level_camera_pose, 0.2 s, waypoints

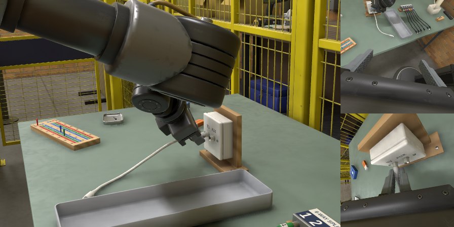R 47 347 984, 42 68 60, 29 52 -80, 11. L -532 92 899, 77 60 -23, -29 0 -96, 110. Camera 419, -1 28 96, 100 4 0
R512587496542568560529552420011 L367523475577560477471500404110

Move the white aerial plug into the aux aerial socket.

R511586496542568560529552420000
